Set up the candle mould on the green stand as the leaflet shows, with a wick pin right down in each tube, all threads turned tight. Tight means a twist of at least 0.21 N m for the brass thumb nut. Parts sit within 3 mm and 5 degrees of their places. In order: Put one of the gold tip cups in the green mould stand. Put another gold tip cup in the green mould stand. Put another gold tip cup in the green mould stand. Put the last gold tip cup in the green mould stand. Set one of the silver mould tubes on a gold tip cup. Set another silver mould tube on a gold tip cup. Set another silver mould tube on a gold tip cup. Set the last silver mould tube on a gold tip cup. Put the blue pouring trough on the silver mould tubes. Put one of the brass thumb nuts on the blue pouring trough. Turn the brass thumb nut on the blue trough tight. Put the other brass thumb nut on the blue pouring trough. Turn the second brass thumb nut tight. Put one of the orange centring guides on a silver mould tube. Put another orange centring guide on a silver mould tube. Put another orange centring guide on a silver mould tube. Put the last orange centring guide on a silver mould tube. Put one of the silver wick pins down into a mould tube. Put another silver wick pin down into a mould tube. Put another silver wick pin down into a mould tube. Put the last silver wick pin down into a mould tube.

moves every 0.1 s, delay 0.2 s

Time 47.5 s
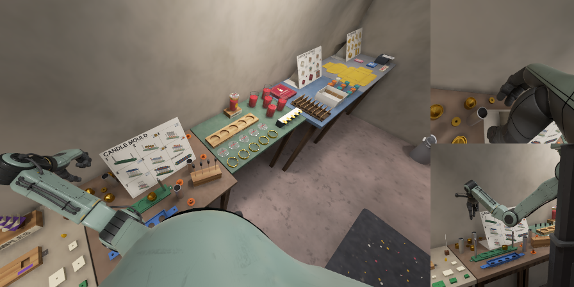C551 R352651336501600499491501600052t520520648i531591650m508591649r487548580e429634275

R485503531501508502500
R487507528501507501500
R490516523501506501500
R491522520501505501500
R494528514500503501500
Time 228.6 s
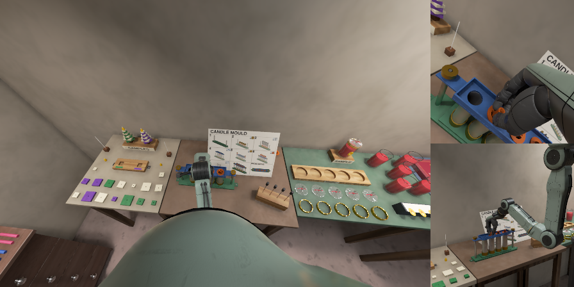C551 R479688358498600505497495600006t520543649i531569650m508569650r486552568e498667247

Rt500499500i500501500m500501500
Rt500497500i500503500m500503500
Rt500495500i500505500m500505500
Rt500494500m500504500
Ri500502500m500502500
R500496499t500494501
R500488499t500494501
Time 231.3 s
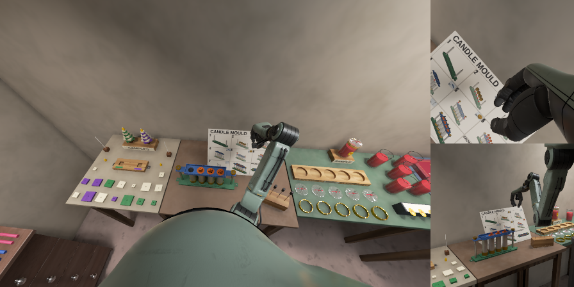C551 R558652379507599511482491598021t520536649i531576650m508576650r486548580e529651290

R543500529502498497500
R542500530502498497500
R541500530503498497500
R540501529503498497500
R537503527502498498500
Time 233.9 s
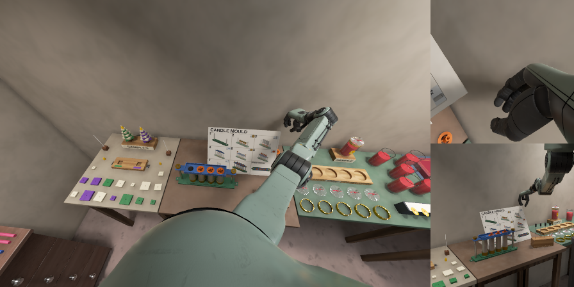C551 R611663415513598518471486595021t520536649i531576650m508576650r486548580e560610313

R500516500e500516501
R500517500e501517501
R500518500e500518500
R500517500e500518500
R500517500e500518500
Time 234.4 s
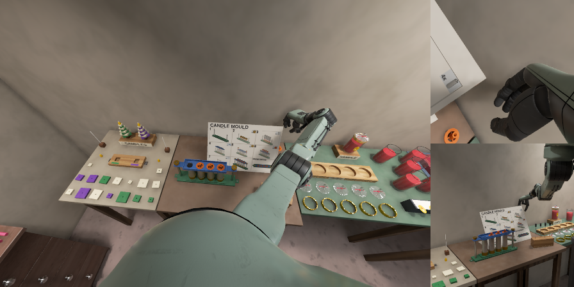C551 R611664415513598518471486595021t520536649i531576650m508576650r486548580e560609313

R500517500e500518500
R500519500e500519500
R500519500e500520500
R499520500e500520500
R499519500e500519500
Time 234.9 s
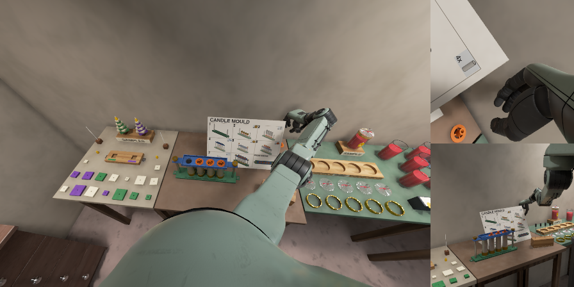C551 R611664415513598518471486595021t520536649i531576650m508576650r486548580e560610313

R500518500e500518500
R500518500e500519500
R500518499e500519500
R500517499e500518500
R500516500e500517500
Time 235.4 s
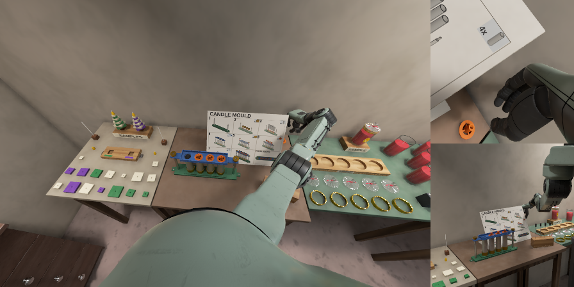C551 R611664415513598518471486595021t520536649i531576650m508576650r486548580e560610313

R500517500e500517501
R500517500e500517501
R500517500e500518500
R499516500e500518500
R499513500e500517500
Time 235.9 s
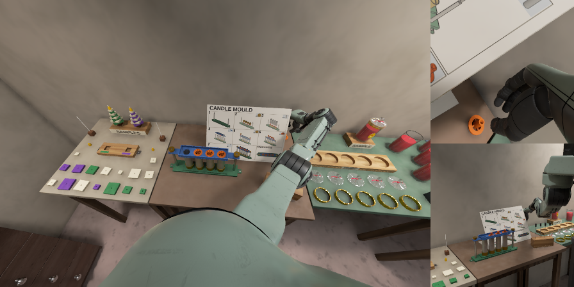C551 R611664415513598518471486595021t520536649i531576650m508576650r486548580e560610313

R500508500e500515501
R500504500e501508501
Re501502501
hold
hold
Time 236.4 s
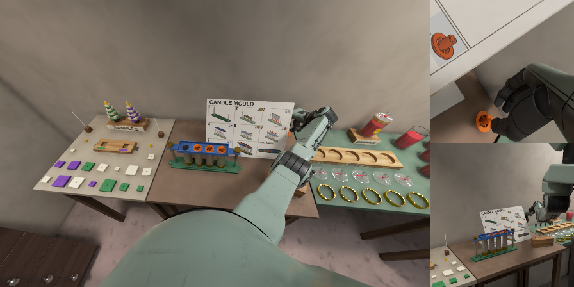C551 R611662415513598518471486595021t520536649i531576650m508576650r486548580e560609313

hold
R500507499
R500513497
R500515497
R500514499t500502500i500498500m500498500
R500513500t500505500i500495500m500494500
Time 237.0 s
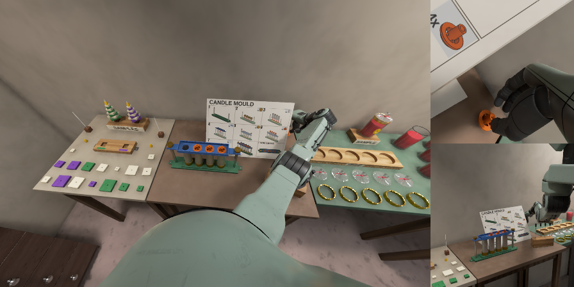C551 R611666414513598518471486595021t520536649i531576650m508576650r486548580e560610313

R500511500t500505500i500494500
Rt500505500i500494500m500494500
R500502500t500505500i499494500m500494500
Rt499500500i499496500m500494500
Rt500503499i499498499m500498499
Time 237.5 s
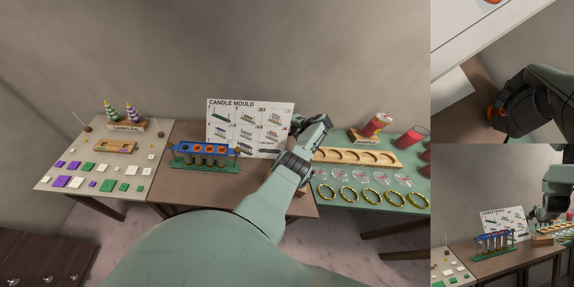C551 R611671414513598518471486595010t520540649i531570650m508570650r486548580e560609313

Rt501507498i499497499m500498498r500500498
Rt501512496i499496498m499497497r500500496
Rt501512496i499495498
Rt502513497i499494498m500495498r500500496
Rt502512497i499493498r500500497
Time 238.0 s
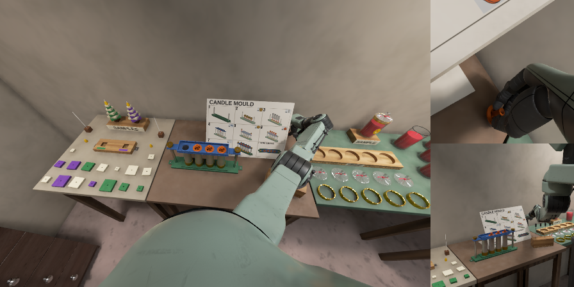C551 R611671414513598518471486595009t519540649i531568650m508567650r486548578e560609313

R500499500r500500497
R500495500r500501497e500493500
R500490500e500487501
R500485500m499498499r500501497e500483501
R499482500e500482500
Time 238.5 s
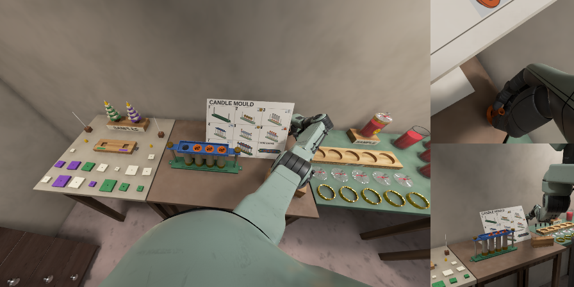C551 R611672414513598518471486595005t519543649i531567650m508565649r486549572e560608313

R500478500r500501497e500479500
R500475500t502507498i499495498m500499500e500479500
R500473500r500502498e500480500
R499475500e500480500
R499478499e500478500
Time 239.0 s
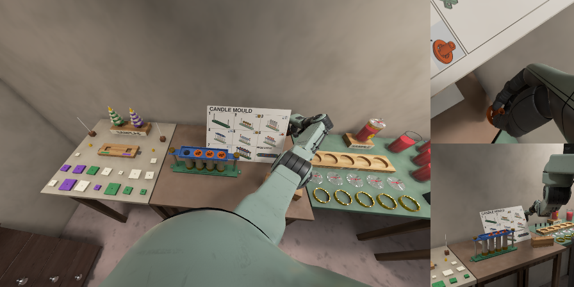C551 R611671414513597518471486595005t519543649i531567650m508565649r486550568e560608313

R500478500e500478500
R500478500e500478500
R500478500e500478500
R500478500e500478500
R500479500e500478500
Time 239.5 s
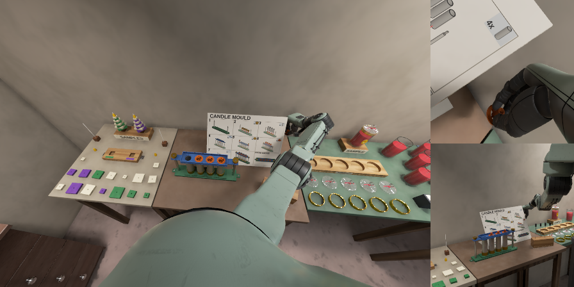C551 R611670414513598518471486595005t519543649i531567650m508566649r486552568e560609313

R500479500e500478500
R500478500e500479500
R499479500e500479500
R499480499e500479500
R500479499e500478500
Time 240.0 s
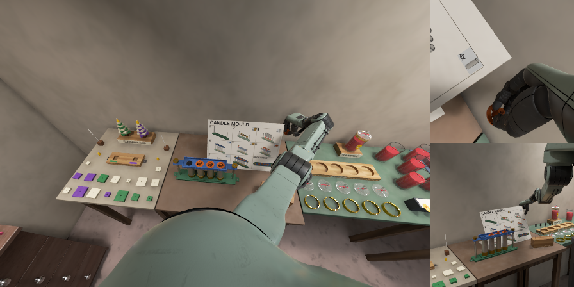C551 R611670414513597518471486595005t519543649i531567650m508566649r486552568e560609313

R500478500e501477500
R500477500e500477501
R500477500e500477501
R500478500e500477500
R499478500e500478500
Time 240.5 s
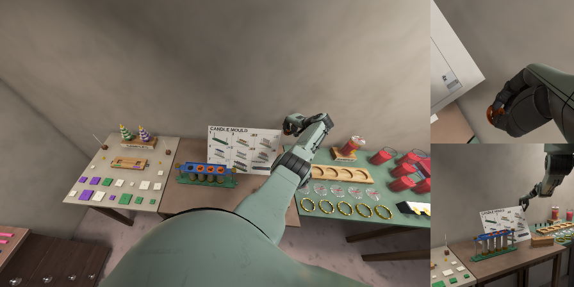C551 R611670414513598518471486595005t519543649i531567650m508566649r486552568e560609313

R499477500e500478500
R500477500e500477500
R500477500e501477500
R500479500e501477500
R500482500e501477501
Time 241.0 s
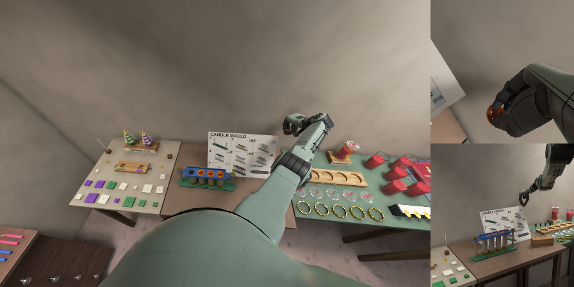C551 R611670414513597518471486595005t519543649i531567650m508566649r486552568e560608313

R500485500e501478501
R499489500e500485500
R499494500
hold
R500499500
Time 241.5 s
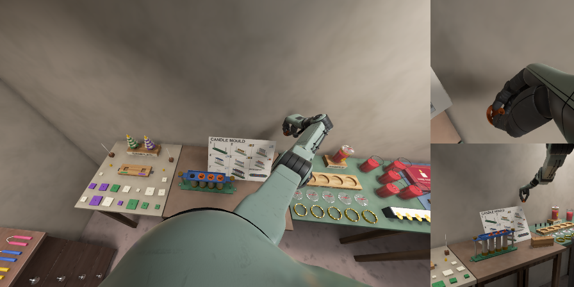C551 R611672414513597518471486595005t519543649i531567650m508566649r486552568e560609313

hold
hold
R494494498
R488490495
R481492493t503507498i498494498
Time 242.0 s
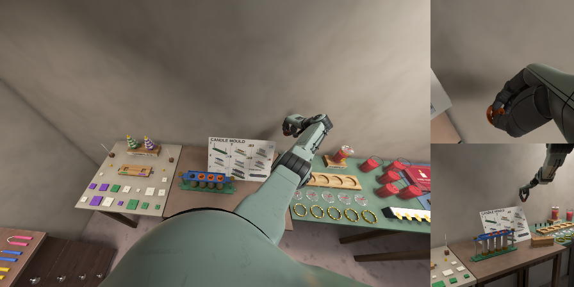C551 R610671414513597518471486595005t519543649i531567650m508566649r486552568e559611312

R477494492500501500500t503508498i498493498
R475496490t503509497m500498499
R473497489499501500500t503510497i498492497
R468498488499502501500
R463498487500502501500
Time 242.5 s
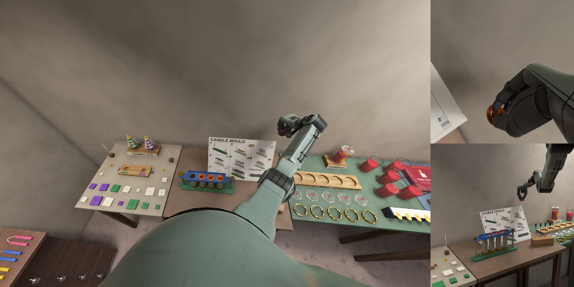C551 R600667409513597518472486595005t519543648i531568650m508565649r486552568e551626307

R458498485500502500500
R452499483499502500500
R449500481499502501500
R448500481499503501500
R449501481499503500500
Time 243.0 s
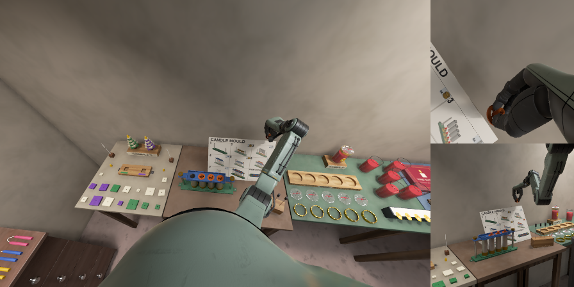C551 R577666401514597518476486596004t519543648i530567650m508565649r486552568e536643298

R449501482499502500500
R448500482500502501500
R448500481499503501500
R449501481499503501500
R449501482499503500500
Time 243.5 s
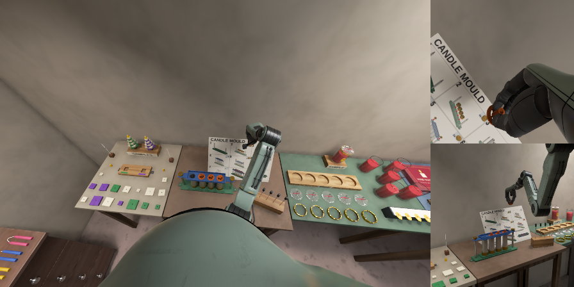C551 R546666389515597517482486597004t519543648i530567650m508565649r486552568e516657284

R449501482499503500500
R449501481500503501500
R449504481500503501500t502509497
R450509482499502500500
R451514482499502500500
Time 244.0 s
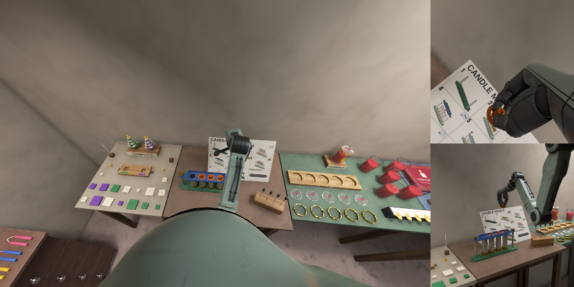C551 R518667379516597516489486598004t519543648i530567650m508565649r486552568e503663271

R452518483500502501500
R454521483500502501500
R455523483500502500500
R456526483
R457528484500501501500
